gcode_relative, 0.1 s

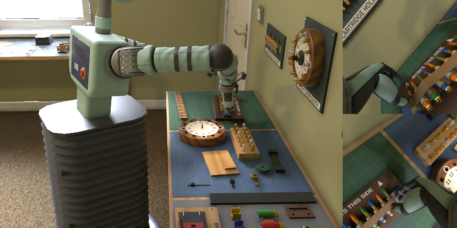R 540 -196 55, 37 63 -68, -30 -61 -73, 14, tips 12 26 105, 18 53 105, 3 53 106. L 665 -50 56, 10 -6 -99, -85 52 -12, 29, tips 12 -10 105, 13 -68 105, 5 -36 62. Base. Camera -437 -1441 753, 44 79 -42, 87 -49 -1

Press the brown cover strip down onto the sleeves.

T1 G91 G1 X-0.9 Y-1.9 Z3.4 A0.0 B0.0 C0.0 S13.9
T2 G91 G1 X0.0 Y0.0 Z0.0 A0.0 B0.0 C0.0 S31.8
